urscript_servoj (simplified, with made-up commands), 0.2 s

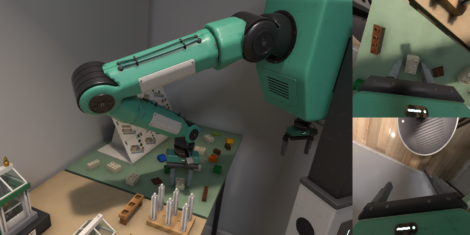R joints -27 22 -16 132 12 -100 35, 247 -235 41, -1 0 -100, 14 99 -1, 110. L joints 7 74 -72 130 28 -61 48, 215 336 19, 1 0 -100, 37 93 0, 50. Torso joints 791. Base. Camera -521 694 608, 85 -37 -38, -37 -93 7
right: servoj([-0.4744, 0.3887, -0.2772, 2.3059, 0.2055, -1.7408, 0.6089])
right: rq_move(0)
left: servoj([0.1294, 1.2829, -1.2486, 2.2674, 0.4954, -1.0688, 0.8355])
left: rq_move(140)
set_torso([0.791])
set_base([0.000, 0.000, 0.0000])

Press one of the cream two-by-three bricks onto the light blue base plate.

left: servoj([0.1305, 1.2811, -1.2483, 2.2673, 0.4983, -1.0706, 0.8341])
left: rq_move(207)
set_base([0.000, 0.000, -0.0001])
